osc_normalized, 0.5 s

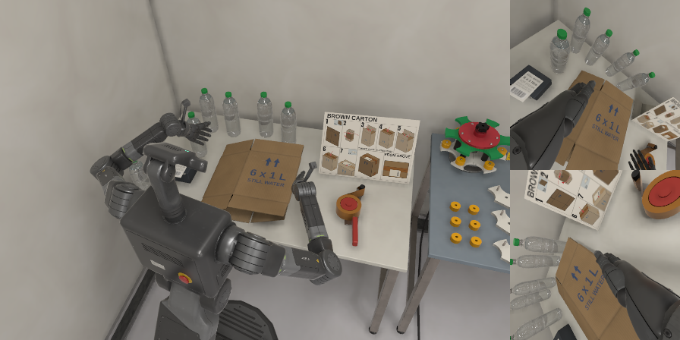R 562 -70 942, 30 93 -20, 58 -34 -74, 30, tips 56 104 75, 27 144 97, 4 153 102, -18 145 98, -40 122 87. L 533 231 1078, 32 -82 -48, -59 -57 57, 29, tips 56 -104 75, 26 -143 96, 4 -153 102, -18 -145 97, -40 -124 85. Base. Camera -491 -583 2228, 58 36 -73, 46 -88 -7

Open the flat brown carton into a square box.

[0.102, -0.070, -0.070, 0.157, 0.117, 0.223, 0.38, 0.000, 0.000, 0.000, 0.000, 0.000, 0.000, 0.000, 0.000, 0.000, 0.000, 0.000, 0.000, 0.000, 0.000, 0.000, -0.095, 0.166, -0.645, 0.081, 0.130, 0.240, 0.39, 0.000, 0.000, 0.000, 0.000, 0.000, 0.000, 0.000, 0.000, 0.000, 0.000, 0.000, 0.000, 0.000, 0.000, 0.000, 0.000, 0.000, 0.000]
